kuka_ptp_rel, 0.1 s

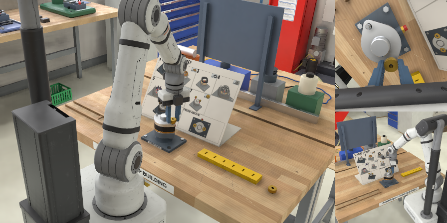R joints -23 14 122 0 44 -49, 443 164 969, 0 0 -100, 95 -32 0, 26. Torso joints 481. Base. Camera -474 -720 1675, 63 62 -47, 72 -70 3

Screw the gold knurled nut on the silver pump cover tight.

PTP_REL {A1 -0.01, A2 0.00, A3 0.01, A4 -0.05, A5 -0.01, A6 0.51}
GRIP(41.1)
